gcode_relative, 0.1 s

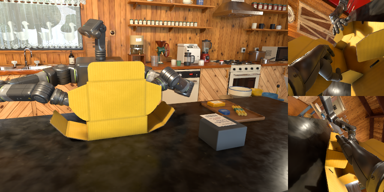R 454 -81 38, 31 49 -82, -12 87 47, 30, tips 56 104 75, 27 144 97, 4 153 102, -18 145 97, -40 123 85. L 556 72 79, 40 -40 -82, 15 92 -37, 30, tips 16 -16 107, 16 -78 108, 6 -43 75, -10 -41 66, -21 -39 59. Base. Camera 1272 -116 353, -92 29 -27, 30 95 1

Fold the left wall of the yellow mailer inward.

T1 G91 G1 X5.6 Y0.3 Z-2.4 A0.2 B2.4 C-0.1 S29.3
T2 G91 G1 X0.0 Y0.0 Z0.0 A0.0 B0.0 C0.0 S31.8
